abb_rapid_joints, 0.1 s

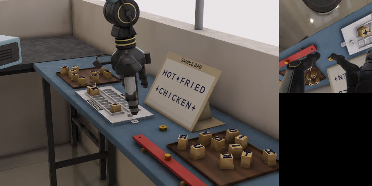R joints 78 32 16 132 -31 11 -62, 294 -446 103, 10 -10 -99, 88 47 4, 31, tips 0 -29 176, 30 125 157, 0 26 178, -30 123 158. Torso joints 556. Camera -701 -1039 535, 82 47 -33, 50 -87 0
MoveAbsJ [78.1,31.6,16.3,132.2,-31.0,11.4,-62.3], vmax, fine, tool0;
g_MoveTo 31.4;
Set_thumb [0.0,-28.5,175.7];
Set_index [30.3,124.6,157.0];
Set_middle [0.0,26.2,178.0];
Set_ring [-30.3,123.3,158.3];
Set_torso [556.1];

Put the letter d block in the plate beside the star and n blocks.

MoveAbsJ [81.3,34.7,16.4,123.5,-25.1,18.8,-59.4], vmax, fine, tool0;
g_MoveTo 31.6;
Set_thumb [0.0,-28.2,175.6];
Set_index [30.3,124.4,157.2];
Set_middle [0.0,26.2,177.9];
Set_ring [-30.3,124.6,157.1];
